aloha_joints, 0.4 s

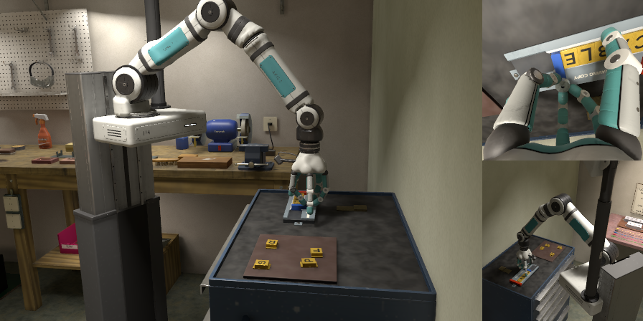R joints -21 49 94 0 37 -30, 591 208 43, 0 0 -100, 62 79 0, 20, tips 0 -18 145, 89 -29 145, 11 15 145, -10 15 146, -96 -31 143. Torso joints 888. Camera 1315 -916 475, -64 73 -22, 75 66 -3
[-0.372, 0.862, 1.632, -0.001, 0.647, -0.530, 0.13, 0.000, -0.018, 0.145, 0.089, -0.029, 0.145, 0.011, 0.015, 0.145, -0.010, 0.015, 0.146, -0.096, -0.031, 0.143, 0.888]

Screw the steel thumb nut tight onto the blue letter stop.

[-0.373, 0.865, 1.628, 0.000, 0.650, 0.331, 0.04, 0.000, -0.009, 0.140, 0.089, -0.029, 0.145, 0.005, 0.008, 0.141, -0.007, 0.007, 0.141, -0.093, -0.031, 0.143, 0.888]
